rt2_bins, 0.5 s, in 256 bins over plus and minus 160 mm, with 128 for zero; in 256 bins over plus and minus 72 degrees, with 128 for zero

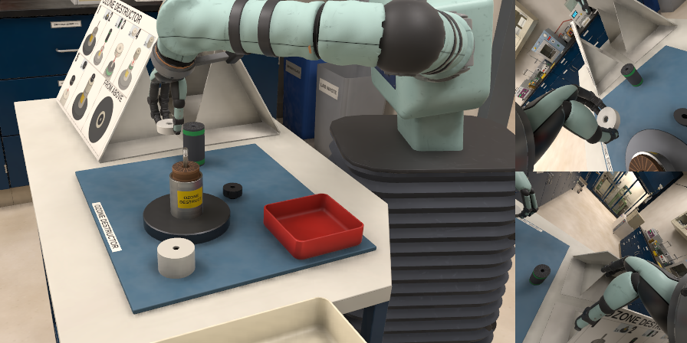R 469 30 1113, 0 0 -100, 100 0 0, 81, tips 13 -10 103, 18 89 104, 3 90 105. L 536 292 1016, -1 0 -100, -50 87 1, 36, tips 13 -13 105, 18 -62 105, 4 -61 105. Base. Camera 456 1151 1341, -7 -90 -43, -100 6 3

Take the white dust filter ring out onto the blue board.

0 128 128 128 128 128 128 0 128 128 128 128 128 128 128 128 128 149 77 59 128 128 118 186 128 128 128 128 128 128 128 128 128 128 128 128
